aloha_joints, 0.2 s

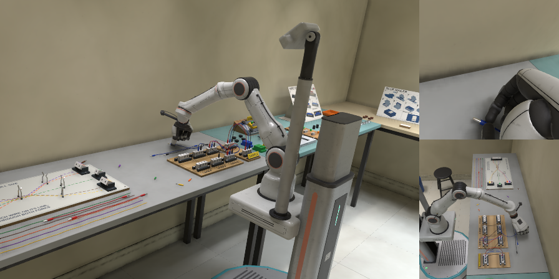R joints -1 38 86 -57 41 82, 802 -66 11, 14 10 -99, 58 -82 0, 0, tips 25 54 154, 27 76 156, 9 62 100, -14 58 89, -30 57 80. Torso joints 414. Base. Camera -763 1511 785, 61 -73 -31, -74 -66 12
[-0.010, 0.656, 1.501, -0.994, 0.721, 1.425, 0.00, 0.025, 0.054, 0.154, 0.027, 0.076, 0.156, 0.009, 0.062, 0.100, -0.014, 0.058, 0.089, -0.030, 0.057, 0.080, 0.414, 0.000, 0.000, 0.000]

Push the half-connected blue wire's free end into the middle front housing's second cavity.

[-0.011, 0.644, 1.497, -0.981, 0.735, 1.401, 0.00, 0.025, 0.059, 0.152, 0.027, 0.071, 0.154, 0.009, 0.062, 0.097, -0.014, 0.059, 0.086, -0.029, 0.057, 0.078, 0.414, 0.000, 0.000, 0.000]
